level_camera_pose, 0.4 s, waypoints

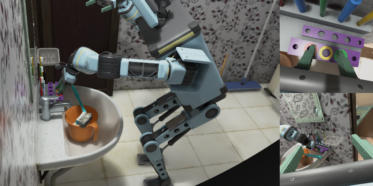R -170 700 1742, -59 7 -80, -80 2 60, 110. L -294 989 1308, -48 87 -12, -25 0 97, 49. Base. Camera 1027, 7 59 80, 99 -12 0
R458675685441507420420502560110 L427747577452587488475500597049 B500500500

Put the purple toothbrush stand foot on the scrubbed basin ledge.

L428715564452587488475499597044
